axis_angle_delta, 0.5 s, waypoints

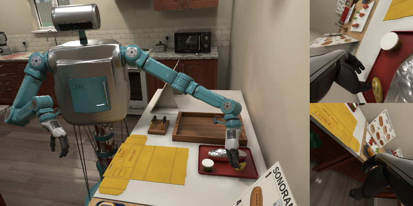R 407 -98 117, 23 -18 -96, 60 80 0, 59, tips 15 10 124, 21 84 125, 4 84 125. L 498 649 62, 15 29 -95, -89 46 0, 36, tips 15 -22 124, 21 -74 125, 4 -72 126. Base. Camera 1200 327 670, -91 1 -41, 4 100 -7

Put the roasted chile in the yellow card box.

right position: 0.0 0.0 0.0; gripper: 6.0; thumb: 0.0 0.0 0.0; index: 0.0 0.0 0.0; middle: 0.0 0.0 0.0
left position: 0.5 1.2 3.2; rotation: 0.38 0.52 0.77 0.1; thumb: 0.0 0.0 0.0; index: 0.0 0.2 0.0; middle: 0.0 0.0 0.0
base: 0.0 0.0 0.0
